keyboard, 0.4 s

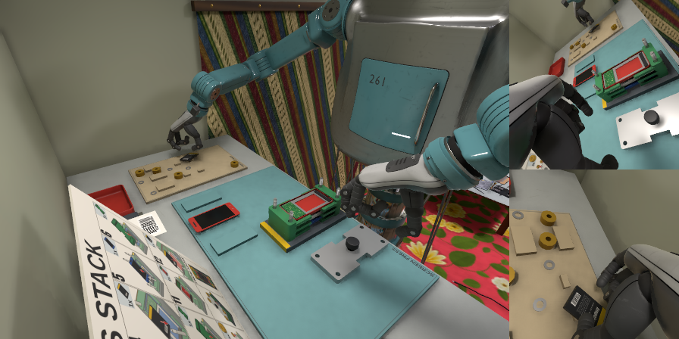R -221 402 778, 11 98 -14, -94 15 32, 26, tips 16 19 106, 17 75 107, 6 43 75. L 190 292 318, 0 100 0, 82 0 -57, 40, tips 15 -9 116, 15 -84 117, 6 -44 74. Base. Camera 443, 0 52 86, 100 0 0

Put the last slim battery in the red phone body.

R> f25 s1 L> x1
